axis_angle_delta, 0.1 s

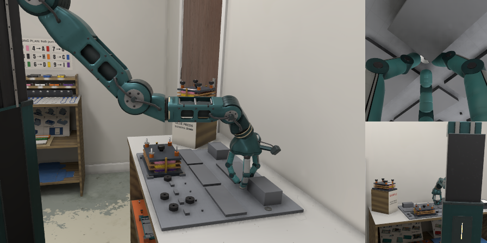R 622 141 35, 0 0 -100, -80 -60 0, 18, tips 0 -18 152, 15 9 152, -15 9 152. Base. Camera 567 -718 425, -16 96 -24, 98 17 3

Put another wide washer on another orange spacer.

position: 0.0 0.0 -1.1; rotation: 0.49 -0.84 -0.21 0.2; gripper: 1.9; thumb: 0.0 0.1 0.0; index: 0.0 0.0 0.0; middle: 0.1 0.0 0.0
base: 0.0 0.0 0.0
